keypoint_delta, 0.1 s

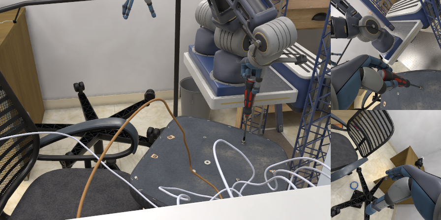R -89 337 1220, 0 100 0, -98 0 -18, 81, tips 13 -10 103, 18 89 104, 3 90 105, -11 90 102. L 245 433 856, -1 100 4, 10 4 -99, 21, tips 14 -20 104, 21 -52 105, 7 -55 105, -8 -36 47. Camera 1289, 0 51 86, 100 -1 0

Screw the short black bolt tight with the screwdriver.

R500500500500500501500500501 L501500501505499518485500479t500478493i499502499m498517492r500500500
